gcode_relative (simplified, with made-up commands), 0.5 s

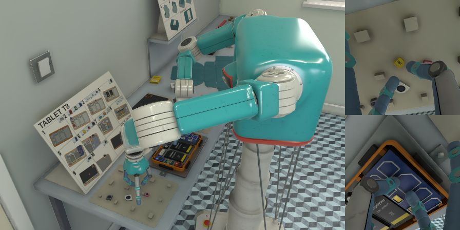R 310 -51 40, 1 3 -100, -96 28 0, 16, tips 0 -14 123, 76 0 122, 0 15 123, -80 0 120. L 433 249 36, -1 -1 -100, -96 -27 1, 18, tips 0 16 123, 90 0 114, 0 -16 123, -96 0 109. Base. Camera 195 958 837, 13 -81 -57, -99 -15 -1

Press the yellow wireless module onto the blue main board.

T1 G91 G1 X-1.2 Y1.7 Z-13.3 A0.0 B0.0 C-0.5 S1.2
T2 G91 G1 X1.9 Y-3.5 Z-18.7
